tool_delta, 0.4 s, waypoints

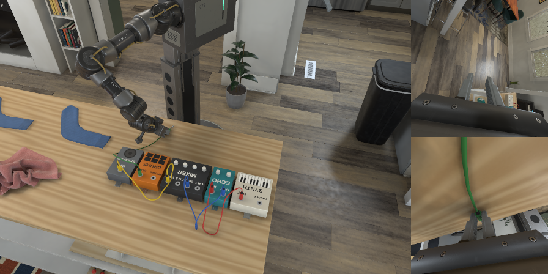R -182 1042 1058, 39 77 51, -80 1 59, 12. L 613 669 1548, 39 64 -66, -33 -58 -75, 28. Base. Camera 1058, 0 71 70, 100 0 0

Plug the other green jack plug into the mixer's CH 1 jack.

R492490445501506498488 L500500500 B500500500
